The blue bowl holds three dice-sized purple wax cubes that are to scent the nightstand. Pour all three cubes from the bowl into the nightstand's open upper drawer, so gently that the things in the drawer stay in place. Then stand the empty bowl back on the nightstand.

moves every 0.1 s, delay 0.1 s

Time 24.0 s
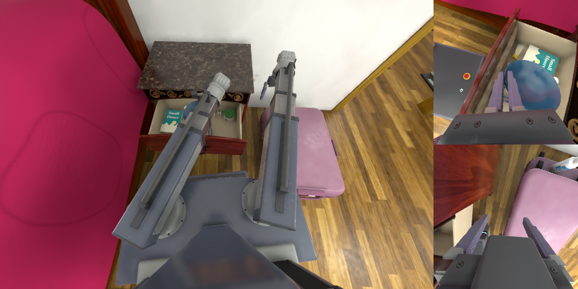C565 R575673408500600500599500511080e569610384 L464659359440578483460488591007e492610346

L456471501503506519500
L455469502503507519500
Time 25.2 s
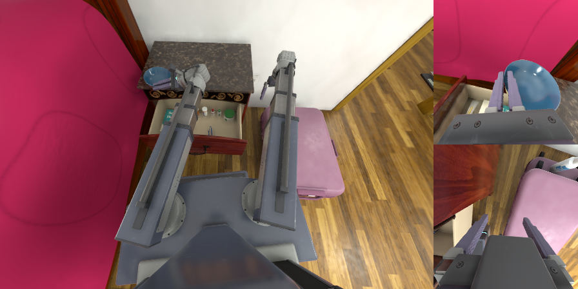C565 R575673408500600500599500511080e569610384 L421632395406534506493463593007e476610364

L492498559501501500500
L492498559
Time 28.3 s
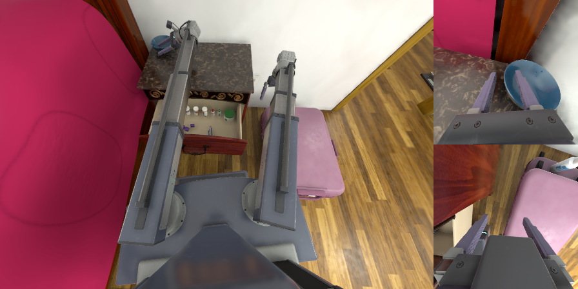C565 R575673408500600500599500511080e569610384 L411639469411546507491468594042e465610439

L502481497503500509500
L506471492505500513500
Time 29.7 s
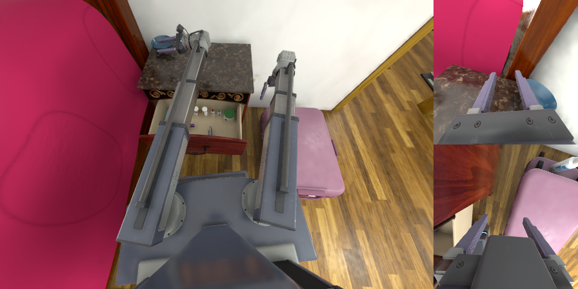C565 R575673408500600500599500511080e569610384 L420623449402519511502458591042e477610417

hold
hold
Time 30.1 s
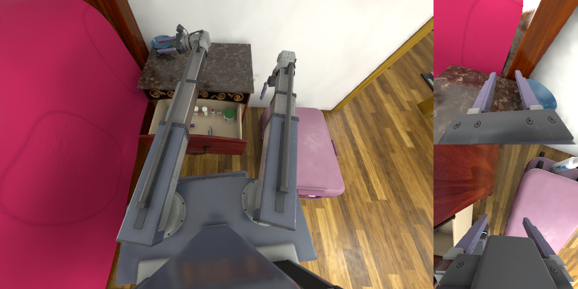C565 R575673408500600500599500511080e569610384 L420623449402519511502458591042e477610417

done
